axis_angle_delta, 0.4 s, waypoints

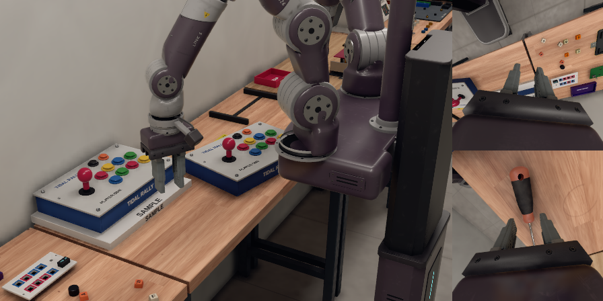R 314 -470 57, 0 1 -100, 93 -37 0, 50. L 269 392 250, 0 0 -100, 50 86 0, 32. Base. Camera -410 1328 893, 45 -77 -44, -87 -50 -1

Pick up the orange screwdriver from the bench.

right position: 0.1 -0.1 -1.3; rotation: 0.12 0.21 -0.97 0.2
left position: 0.0 0.0 0.0
base: 0.0 0.0 0.0
